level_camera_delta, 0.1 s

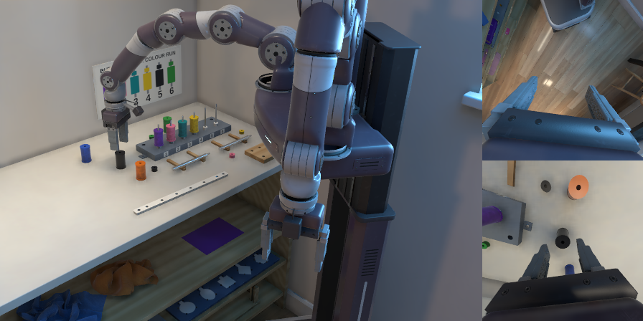R -373 810 1568, 1 100 0, -27 0 -96, 53. L 124 665 823, 0 100 1, 95 0 -31, 94. Base. Camera 1704, 2 48 88, 100 -4 0

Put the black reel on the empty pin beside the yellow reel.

R499503499500499501500 L501500500 B500500500
